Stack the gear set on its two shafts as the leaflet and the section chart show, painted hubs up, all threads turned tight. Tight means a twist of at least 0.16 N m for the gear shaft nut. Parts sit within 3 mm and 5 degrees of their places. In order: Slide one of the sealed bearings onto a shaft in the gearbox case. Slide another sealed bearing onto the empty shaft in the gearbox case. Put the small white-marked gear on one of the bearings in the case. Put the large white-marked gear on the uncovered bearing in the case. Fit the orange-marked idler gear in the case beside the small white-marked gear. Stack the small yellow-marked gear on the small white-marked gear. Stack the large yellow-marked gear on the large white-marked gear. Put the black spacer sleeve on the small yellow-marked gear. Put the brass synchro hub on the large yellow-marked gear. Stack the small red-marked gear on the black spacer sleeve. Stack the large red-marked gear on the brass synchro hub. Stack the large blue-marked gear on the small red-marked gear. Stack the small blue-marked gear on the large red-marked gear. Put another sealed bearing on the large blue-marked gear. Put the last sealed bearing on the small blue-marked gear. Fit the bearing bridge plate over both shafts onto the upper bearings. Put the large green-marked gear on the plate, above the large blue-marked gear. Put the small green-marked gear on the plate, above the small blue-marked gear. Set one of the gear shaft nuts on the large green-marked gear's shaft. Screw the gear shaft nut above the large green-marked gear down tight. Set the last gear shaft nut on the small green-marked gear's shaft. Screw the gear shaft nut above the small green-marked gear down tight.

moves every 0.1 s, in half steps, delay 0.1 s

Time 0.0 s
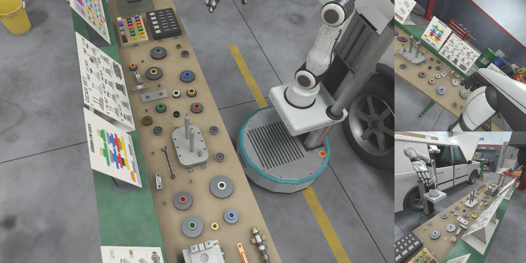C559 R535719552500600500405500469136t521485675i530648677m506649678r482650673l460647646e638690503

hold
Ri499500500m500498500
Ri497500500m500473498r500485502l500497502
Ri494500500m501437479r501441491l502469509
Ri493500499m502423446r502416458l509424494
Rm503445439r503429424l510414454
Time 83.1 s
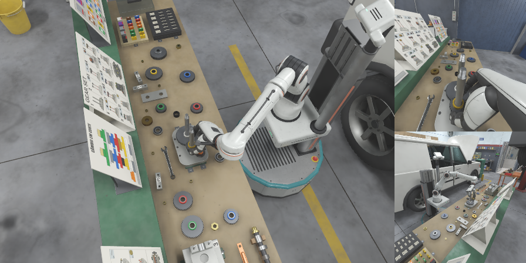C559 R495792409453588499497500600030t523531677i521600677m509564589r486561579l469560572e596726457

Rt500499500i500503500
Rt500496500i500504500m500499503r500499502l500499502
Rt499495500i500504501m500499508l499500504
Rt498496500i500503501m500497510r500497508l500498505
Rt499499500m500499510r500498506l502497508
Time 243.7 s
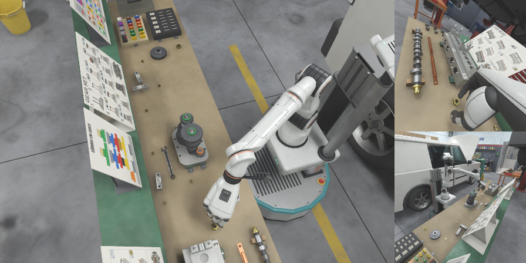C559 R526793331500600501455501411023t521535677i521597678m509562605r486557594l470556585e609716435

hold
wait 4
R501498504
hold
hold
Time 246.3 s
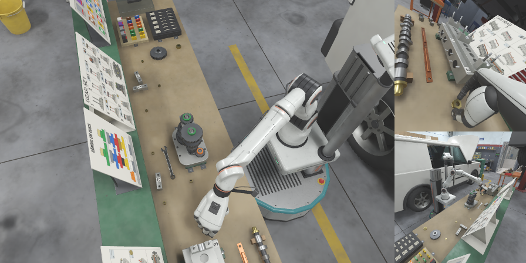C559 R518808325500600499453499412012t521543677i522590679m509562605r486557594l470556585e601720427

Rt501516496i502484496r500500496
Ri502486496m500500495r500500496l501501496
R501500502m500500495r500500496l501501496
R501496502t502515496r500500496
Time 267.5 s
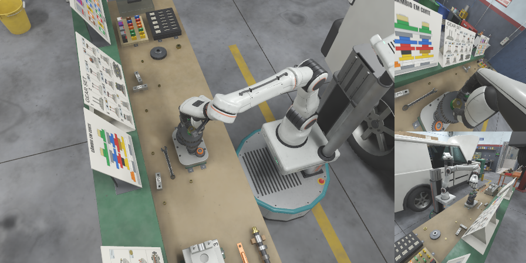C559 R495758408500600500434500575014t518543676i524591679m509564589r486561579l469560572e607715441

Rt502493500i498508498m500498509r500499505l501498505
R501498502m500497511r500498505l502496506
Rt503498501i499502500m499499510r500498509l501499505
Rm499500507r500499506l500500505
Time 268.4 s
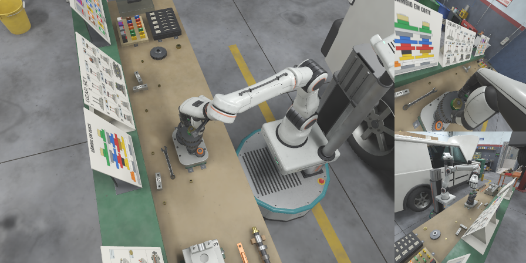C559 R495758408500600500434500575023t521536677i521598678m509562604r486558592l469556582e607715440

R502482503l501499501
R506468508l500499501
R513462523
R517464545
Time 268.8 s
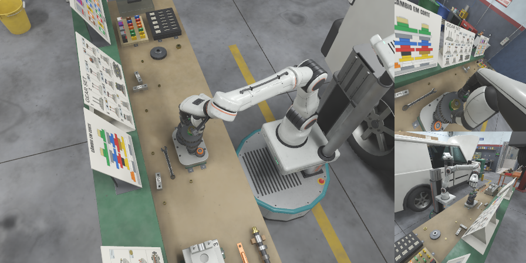C559 R495754409500600500434500575022t521536677i521598678m509562605r486557594l470556584e606715440

R510486574500498500500
R499508595t500499500i500500499
R493518605500496500500i500500499
R492520603500494500500i500501500
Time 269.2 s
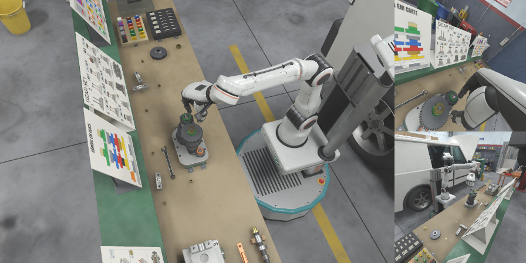C559 R497751424500600500433500575022t521536677i521597678m509562605r486557594l469555584e613713447

R492520606501494502500i500501501
R490522604501494502500
R490522604501494502500i500499500
R490524604501494502500
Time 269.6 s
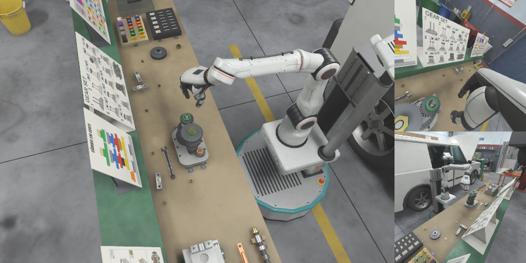C559 R495756446501600499430501571024t521535677i522599678m509562605r486557594l469555584e620712452

R489522603501494502500
R488524604502492503500
R488524601502492503500
R489524603502492503500
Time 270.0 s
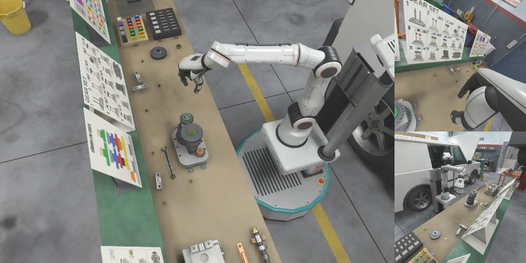C559 R493762469501600499425501567023t521535677i522598678m509562605r486557594l469555584e623712454

R486524602502492503500
R488526601501492502500
R488526601503492500500
R488526604502492503500
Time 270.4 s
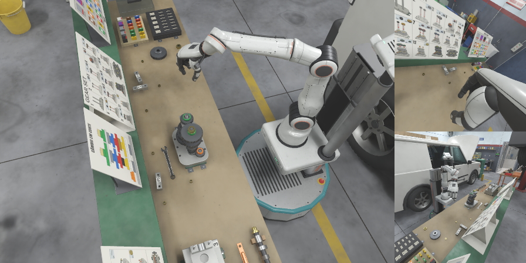C559 R491767491501600499421501561023t521535677i522598678m509562605r486557594l469555584e621712456

R486526602502492503500
R486524602501494502500
R488526601501494502500
R489528603502492503500
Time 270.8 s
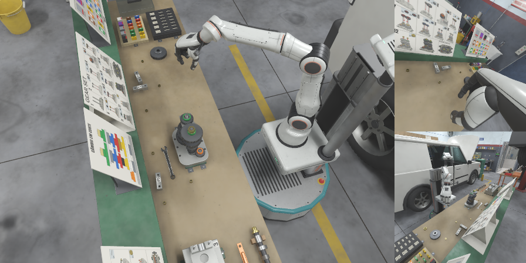C559 R488773514501600499417501556023t521535677i522598678m509562605r486557594l469555584e613713460

R488526604502492503500
R485526601501494502500
R487528600501494502500
R488528601501494502500
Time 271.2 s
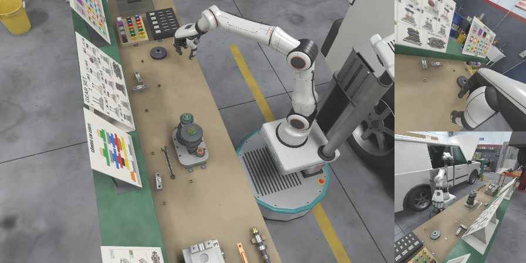C559 R486779537501600499414501551023t521535677i522598678m509562605r486557594l469555584e604716469

R488528601501494502500
R488530598
R489530593502496503500
R490526581
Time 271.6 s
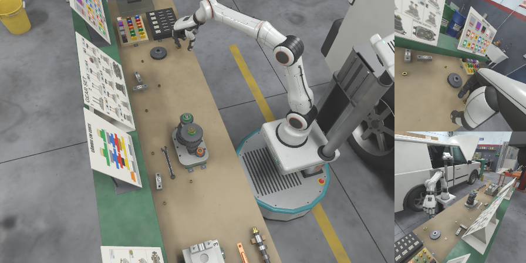C559 R483786559501600499412502547023t521535677i522598678m509562605r486557594l469555584e594723482

R491522566
R493520549
R496516531
R498510517
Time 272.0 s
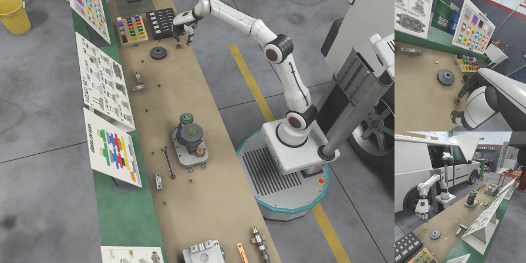C559 R481791574500600499411501546023t521535677i522598678m509562605r486557594l469555584e588731492

R499502506
hold
hold
hold
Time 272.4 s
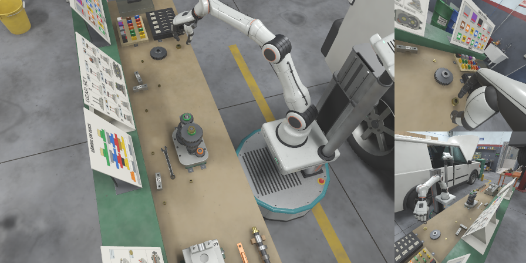C559 R481793577500600500411500546023t521535677i522598678m509562605r486557594l469555584e587732494

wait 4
R502498496
hold
hold
R498498501t500502500
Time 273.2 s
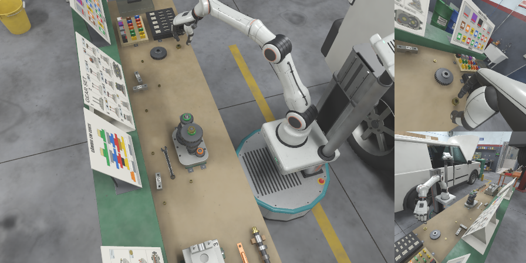C559 R481793576500600500411500546023t521535677i522598678m509562605r486557594l469555584e587732493

R492506509t501504499i500498499
R484518518t501509498i501493498m500500498r500501498l501501498
R477534526500498500500t500503500i500499500m500500501r500501500l501500500
R474546528t500506499i500494499m500500498r500500498l500500499
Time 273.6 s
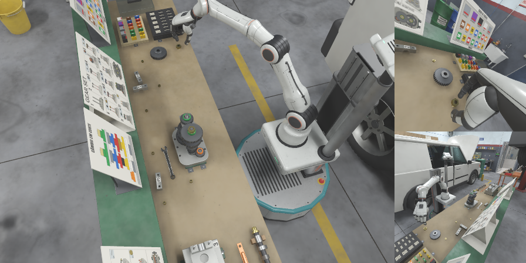C559 R479795579500600500411500546018t522539676i522595677m509562605r486557594l470555584e585735496

R480552520t501511497i501489498m500500496r500500496l500500496
R489544511t500496501i499501501m500500501r500500501l500500501
R495530504503500500500
R500520500t499490502l500500503
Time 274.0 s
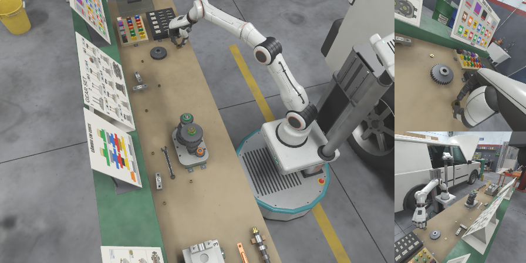C559 R474806584500600499411501545006t522547675i523588676m509561602r486557591l470556581e580742501

R502508499
hold
Ri500502500
hold
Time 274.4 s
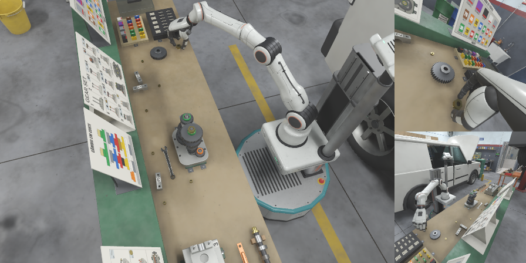C559 R474808584500600500411500545019t521538676i522594678m509561605r486557594l469556584e580742501

Rt500503500i500498500
Rt500509500i500492500
Rt500505500i500495500
Rt500504499i500495499m500500499r500500499l501500499
Rt501509497i501491497m500500496r500500496l501501496
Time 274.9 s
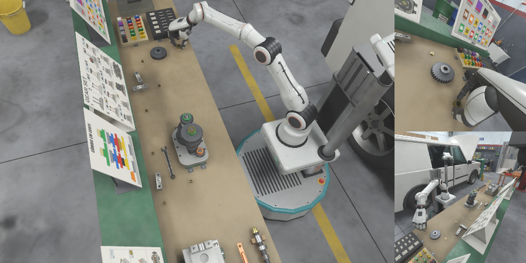C559 R474808584500600500411500545011t521543677i522590678m509562605r486557594l469556584e580742501

Rt501515496i502486496m500499495
Rm500500495r500500496l501501496
Rm500500495r500500496l501501497
R503494498t501512497m500500495r500500496l501501497
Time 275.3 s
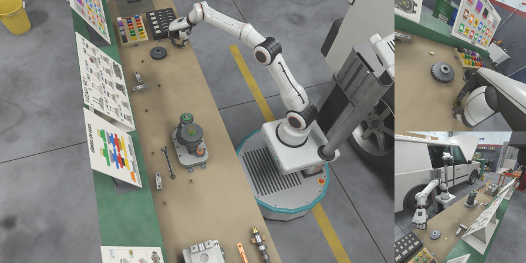C559 R474808584500600500411500545008t522546676i522589677m509561600r486557589l470557580e580742501

R502484496m500500496r500501496l500501497
R501470494m500500496r500501496l500500497
R502452480m500500496r499501496l500501497
R506438462500498500500m500500496r499501496l500501497
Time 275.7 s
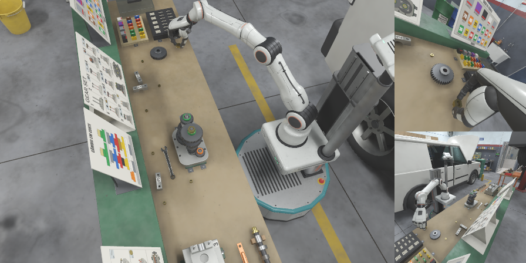C559 R474805583500600500411500545008t522546676i522589678m510562594r486558584l470558576e580741500

R509438434500490500500m500501496r499501497l500501497
R512448412500482500500
R512452402500476500500m499502498r500502498
R513454400499470498500
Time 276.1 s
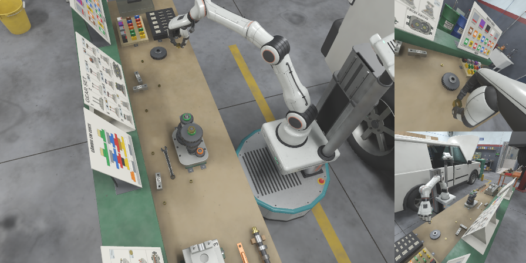C559 R476793567500600501407499537009t522546676i522589678m510563590r486559581l469559573e585732492

R513456400499466498500
R513456403497464500500
R513458406496462498500
R512462412496462498500
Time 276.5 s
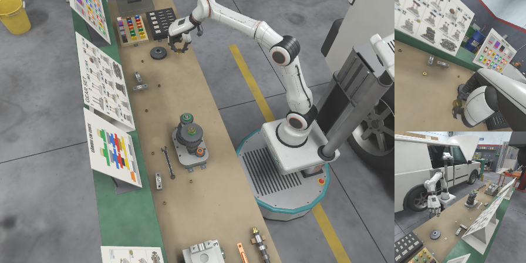C559 R478783546500600501401499512009t522546676i522589678m509564589r486560580l469559572e592724483

R512464415497462500500
R510464416497462500500
R510466419498462497500
R509468421498464497500
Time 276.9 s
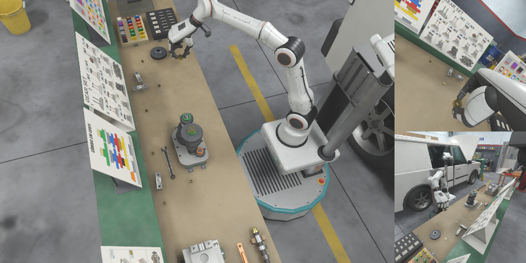C559 R480776528499600501401500483009t522546676i522589678m509564589r486560580l469559572e595721478

R510468426497464500500
R511468423497462500500
R510470426496462498500
R509472424498462497500
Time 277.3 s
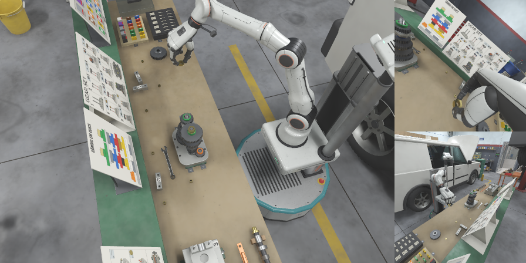C559 R481769511499600501410500457009t522546676i522589678m509564589r486560580l469559572e596720475

R509472424499464498500
R511472423497464500500
R511472423496464498500
R509474421498462497500
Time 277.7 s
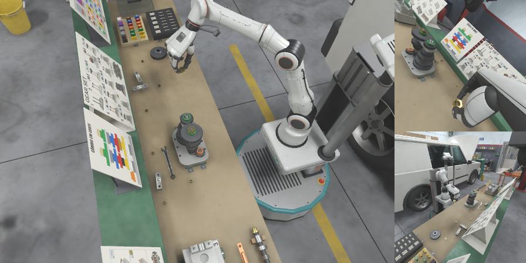C559 R483763494499600501425500433009t522546676i522589678m509564589r486560580l469559572e595720472

R509474421499462498500
R510474419499464498500
R512474415498464497500
R512474409498462497500
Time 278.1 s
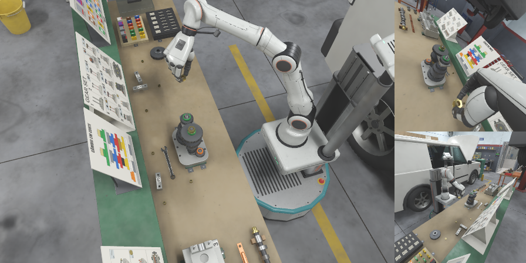C559 R485758476499600501447501415009t522546676i522589678m509564589r486560580l469559572e591721469

R511474405498462497500
R512474399499464498500
R514476395497466500500
R514478395497468500500
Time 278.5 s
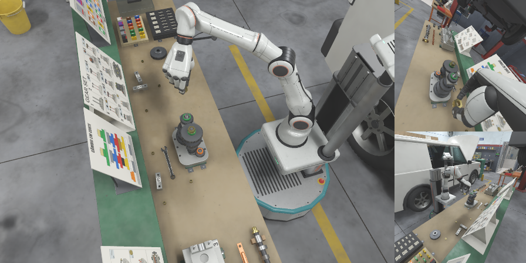C559 R487752455500600501472501404009t522546676i522589678m509564589r486560580l469559572e586723465

R513482400499472498500
R511484407499478498500
R511490423
R509496440
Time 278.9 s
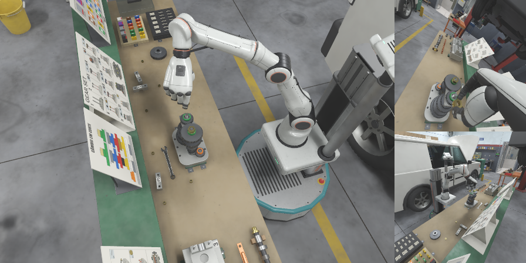C559 R489749434500600501491501400009t522546676i522589678m509564589r486560580l469559572e582725459

R507500461497500500500
R505504478
R502504493
R502500499
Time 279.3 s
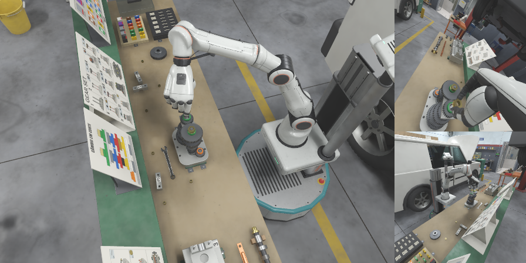C559 R490749426500600501491501400009t522546676i522589678m509564589r486560580l469559572e583724456

hold
hold
hold
R503498500
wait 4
R502498503
hold
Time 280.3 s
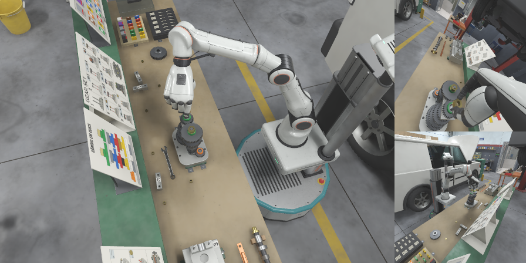C559 R490750426500600500491500400009t522546676i522589678m509564589r486560580l469559572e583724456

hold
hold
R501508502
R501516502
R501518502
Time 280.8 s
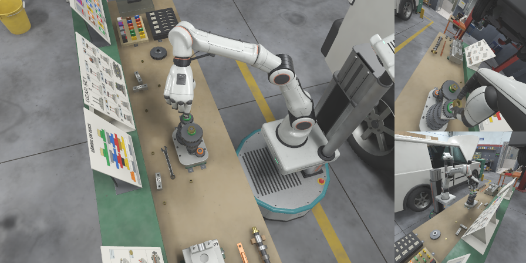C559 R490750426500600500491500400009t522546676i522589678m509564589r486560580l469559572e584723456

R504516502
R504516502
R501514502500504500500
R501508502500532500500
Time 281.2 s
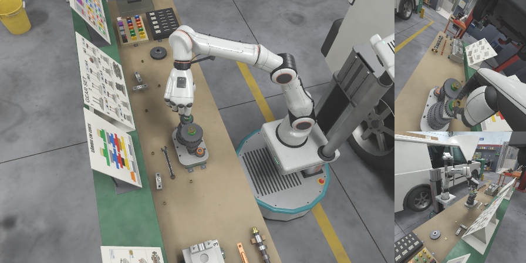C559 R490755426500600500491500400009t521546676i522589678m509564589r486560580l469559572e586722456

R502502503501562502500
R502500503501574502500
R502500503500576503500
R502500503501576504500t503511497r499501499
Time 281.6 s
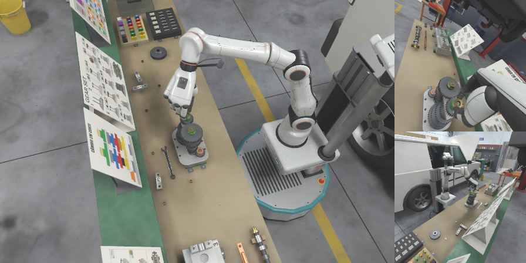C559 R490756426502600501455501411009t521546676i522589678m509564589r486560580l469559572e599716455

R502500503501572504500
R502500503501568504500
R502500503501552504500
R502500503502526503500
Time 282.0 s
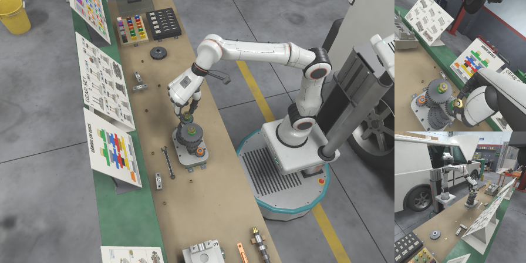C559 R490756426501600499415501448009t522546676i522589678m509564589r485561579l469559572e615712453

hold
hold
Rt501509498i501489497
Rt500503499i500496499
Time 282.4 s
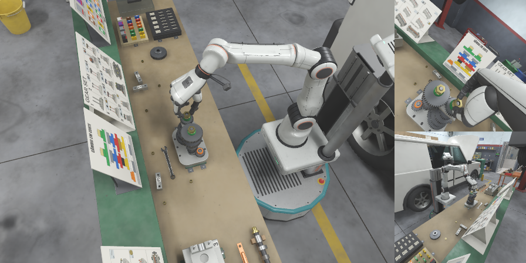C559 R490756426500600500409500458009t522546676i522589678m509564589r485561579l469559572e618712453

Rt500499500i500501500l500500501
Rt500499500i500501500l500500501
Rt500498500i500501500l501500500
R501498502t500497500i500502500l501500500
Rt500494500i500505500m500499502r500499501l501499501
Rt500490501i500509500m500497505r501496504l501497504
Ri499507500m500496507r501497509l501497508
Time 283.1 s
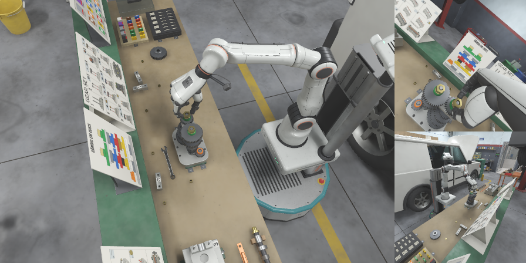C559 R490756426500600500409500458015t522542676i522593678m509564590r485561580l469559573e619712453

Rt499494500m500498510r500498507
Rm500500509
Rm500502506r500500503l501500502
Rm500502505r500500503l501500502
